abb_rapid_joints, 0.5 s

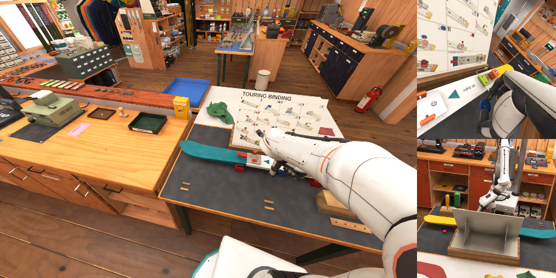R joints -16 -4 132 -63 58 86, 498 6 91, -1 0 -100, 58 -82 -1, 16, tips 24 41 155, 25 91 157, 9 64 89, -14 61 79, -31 59 72. Torso joints 472. Base. Camera 17 186 700, 66 25 -70, 36 -93 0
MoveAbsJ [-16.3,-4.1,132.2,-63.0,58.2,86.4], vmax, fine, tool0;
g_MoveTo 15.6;
Set_thumb [24.1,40.9,155.0];
Set_index [24.7,91.4,156.6];
Set_middle [9.1,64.1,89.5];
Set_ring [-14.1,60.9,79.4];
Set_little [-31.3,59.3,72.2];
Set_torso [472.0];
Set_base [0.0,0.0,0.0];

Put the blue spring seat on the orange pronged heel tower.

MoveAbsJ [-2.4,-8.1,130.0,-49.6,39.5,55.4], vmax, fine, tool0;
g_MoveTo 0.3;
Set_thumb [24.6,47.7,152.8];
Set_index [25.7,85.4,154.2];
Set_middle [9.1,64.1,89.4];
Set_ring [-14.4,61.5,79.0];
Set_little [-30.7,59.3,72.2];
Set_base [0.0,-0.1,0.0];
